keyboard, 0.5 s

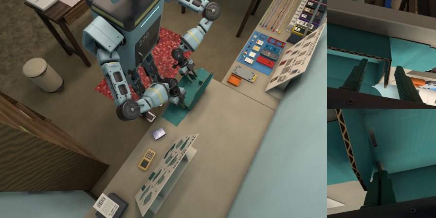R 104 1085 496, 44 85 -31, 58 0 82, 3. L 182 1073 700, 56 71 -42, 60 0 80, 50. Base. Camera 1120, -2 92 40, 100 3 0

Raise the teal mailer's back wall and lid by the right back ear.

L> d21 f20 s16
